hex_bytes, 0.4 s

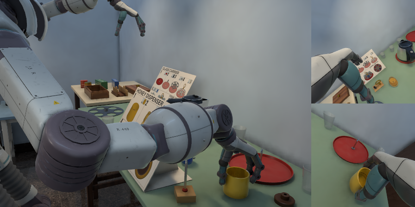R 280 481 810, 0 100 0, 96 1 28, 80, tips 22 5 153, 30 104 154, 6 108 154. L -141 37 1550, 0 100 0, -96 0 -28, 119, tips 21 14 152, 30 -130 154, 6 -130 154. Base. Camera 534, 0 27 96, 100 -2 0

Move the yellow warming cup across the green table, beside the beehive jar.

8008008008008008006018008008008007FC80D8017B1801800800800800800800000800800800800800800800800800800800800
